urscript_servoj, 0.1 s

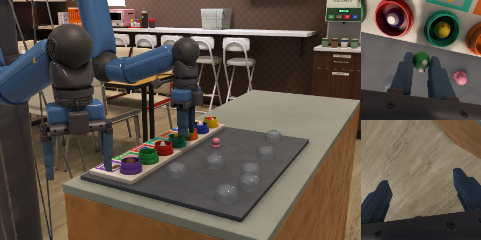R joints 5 16 99 0 -115 29, 515 -251 940, 0 0 -100, 56 83 0, 94. L joints -2 4 105 0 -108 8, 457 201 886, 1 -1 -100, -10 100 -1, 26. Torso joints 737. Base. Camera 1062 -729 1226, -54 80 -27, 83 56 -1
servoj([0.0822, 0.2751, 1.7337, 0.0018, -2.0132, 0.5115]) # right
rq_move(0) # right
servoj([-0.0346, 0.0715, 1.8277, 0.0084, -1.8923, 0.1352]) # left
rq_move(186) # left
set_torso([0.737])
set_base([0.000, 0.000, 0.0000])

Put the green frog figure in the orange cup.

servoj([0.0802, 0.0132, 1.8945, -0.0011, -1.8997, -0.0264]) # left
rq_move(189) # left
set_base([0.000, 0.000, -0.0001])
